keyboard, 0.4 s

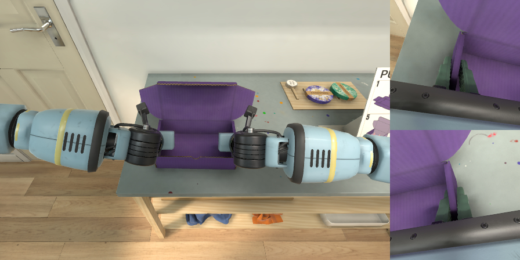R 122 490 383, 2 71 71, 100 0 -2, 9. L -112 484 384, 0 72 70, 100 0 0, 16. Base. Head 0 50. Camera 527, 0 76 65, 100 0 0

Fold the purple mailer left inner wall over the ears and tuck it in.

R> r14 z20 L> d1 r10 w1 z13
